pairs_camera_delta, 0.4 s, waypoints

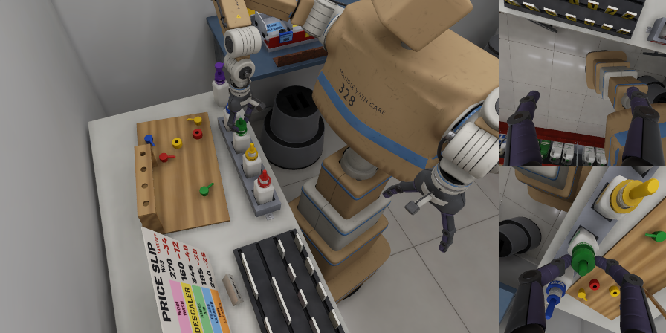R -27 -138 1149, 0 56 83, -63 64 -44, 29, tips 0 -23 146, 0 23 146. L 342 108 739, 0 56 83, -57 -68 46, 126, tips 0 75 146, 0 -74 147. Base. Camera 1876, 0 -56 -83

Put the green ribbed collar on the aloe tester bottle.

R: position x=+0 y=+0 z=+0 rotation rx=+0.0 ry=-4.7 rz=-7.0 grip=+7 thumb thumb_x=+0 thumb_y=-5 thumb_z=+0 index index_x=+0 index_y=+5 index_z=+0 | L: position x=+0 y=+0 z=+0 | base forward=+0 left=+0 turn_left=+0.0
